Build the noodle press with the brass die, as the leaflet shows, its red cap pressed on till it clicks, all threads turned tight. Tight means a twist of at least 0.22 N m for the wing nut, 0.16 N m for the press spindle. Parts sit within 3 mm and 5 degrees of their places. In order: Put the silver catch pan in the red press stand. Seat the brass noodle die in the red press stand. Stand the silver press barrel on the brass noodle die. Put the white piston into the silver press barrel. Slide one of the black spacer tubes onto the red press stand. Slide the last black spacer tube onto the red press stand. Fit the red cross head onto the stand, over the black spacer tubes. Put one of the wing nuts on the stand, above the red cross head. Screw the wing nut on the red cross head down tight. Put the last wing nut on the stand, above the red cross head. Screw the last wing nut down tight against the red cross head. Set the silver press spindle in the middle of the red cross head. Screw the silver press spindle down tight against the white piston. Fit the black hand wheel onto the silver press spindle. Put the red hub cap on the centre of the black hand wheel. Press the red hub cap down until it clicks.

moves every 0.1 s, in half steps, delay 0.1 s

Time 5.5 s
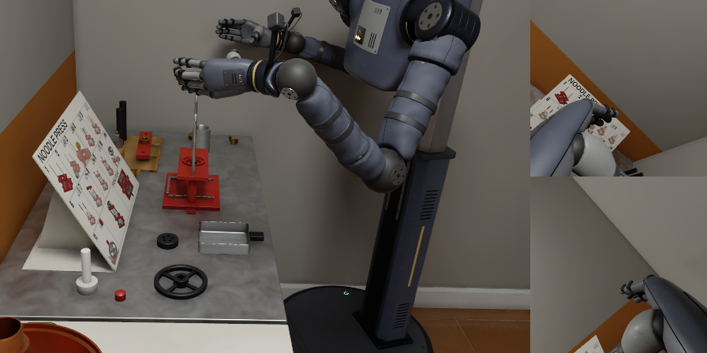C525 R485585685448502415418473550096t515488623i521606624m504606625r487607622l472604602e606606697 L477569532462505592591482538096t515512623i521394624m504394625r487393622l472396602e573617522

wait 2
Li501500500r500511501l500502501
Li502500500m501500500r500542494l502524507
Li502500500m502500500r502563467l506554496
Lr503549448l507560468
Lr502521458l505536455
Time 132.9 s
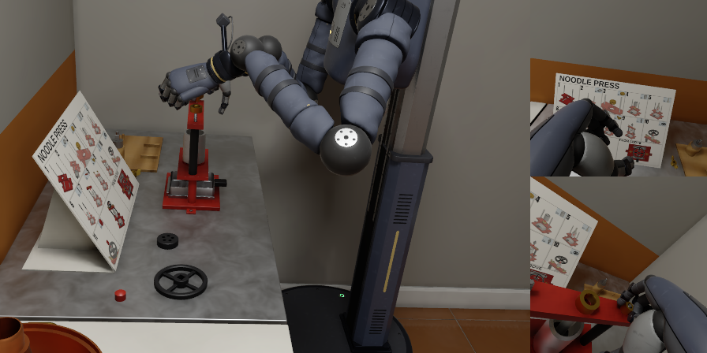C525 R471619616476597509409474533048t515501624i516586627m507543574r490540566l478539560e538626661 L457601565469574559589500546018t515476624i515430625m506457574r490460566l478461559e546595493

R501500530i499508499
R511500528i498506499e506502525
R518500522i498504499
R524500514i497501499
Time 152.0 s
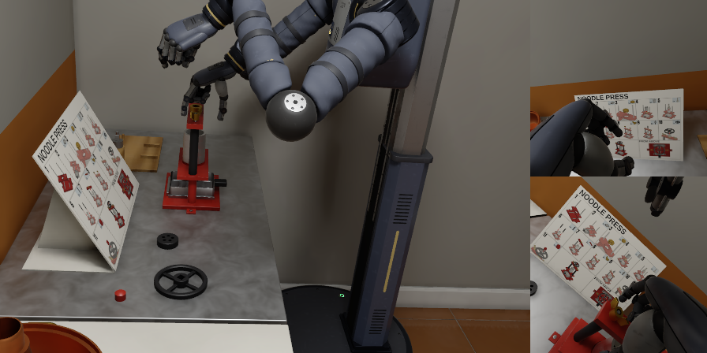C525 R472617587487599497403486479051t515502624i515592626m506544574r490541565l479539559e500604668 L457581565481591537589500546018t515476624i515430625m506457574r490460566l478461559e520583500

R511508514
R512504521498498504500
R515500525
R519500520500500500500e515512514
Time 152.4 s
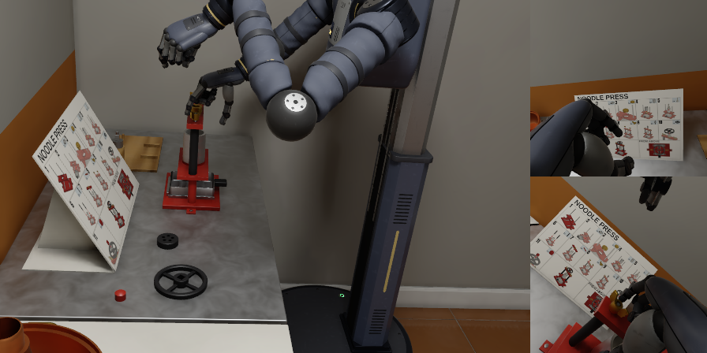C525 R474619589475597495406474479051t515502624i515592626m506544574r490541566l479539560e502606673 L457581565481591537589500546018t515476624i515430625m506457574r490460566l478461559e520583500

R522500513e517514506
R524500505
R524500496
R525500490i500499500
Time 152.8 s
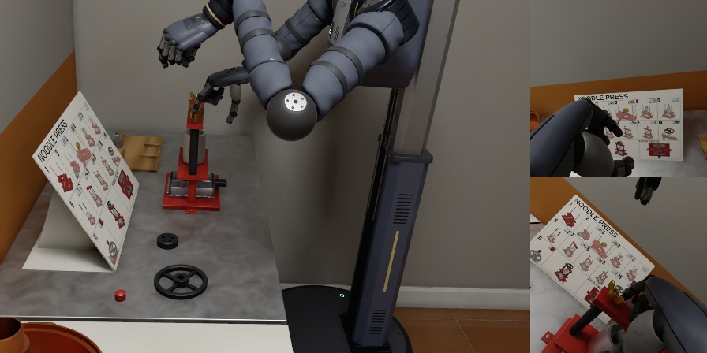C525 R478619592475597494406474479052t515502624i515593625m506544574r490541566l479539560e505609675 L457581565481591537589500546018t515476624i515430625m506457574r490460566l478461559e520583500

R522500482
R517500475i501496500
R508500470
R498500468i503498501
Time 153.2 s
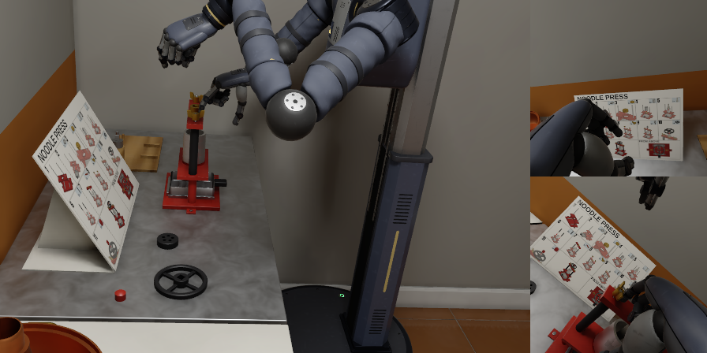C525 R482619589475597495406474480051t515502624i513592625m506544574r490541566l479539560e506610669 L457581566481591537589500546018t515476624i515430625m506457574r490460566l478461559e520583500

R487500471
R480500477
R475502488i502503500
R472502498
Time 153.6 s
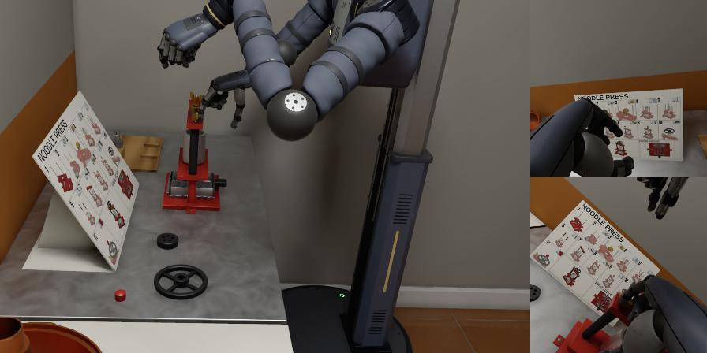C525 R480619584475597495406474479049t515502624i515588626m506544574r490541566l479539560e505610666 L457581565480591537589500546018t515476624i515430625m506457574r490460566l478461559e520583500

R471500508i501506499e489490514
R474500516i500507499e488490521
R481500522i499507499
R490500526i499506499
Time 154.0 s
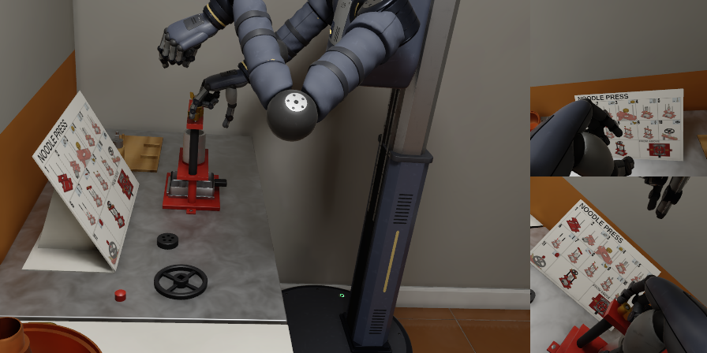C525 R475619585475597495406474479050t515502624i517589626m506544574r490541566l479539560e503608668 L457581565480591537589500546018t515476624i515430625m506457574r490460566l478461559e520583500

R499500529i498504499
R508500529
R517500524i497500500
R523500518
